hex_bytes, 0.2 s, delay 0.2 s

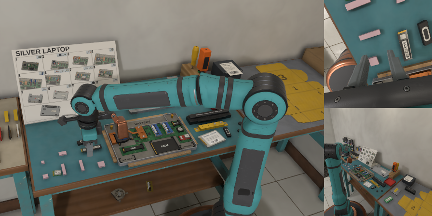R -167 922 901, 1 100 0, -30 0 96, 35. Camera 994, 7 62 79, 99 -11 0

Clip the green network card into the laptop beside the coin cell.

A1F7718748067FC827AE8
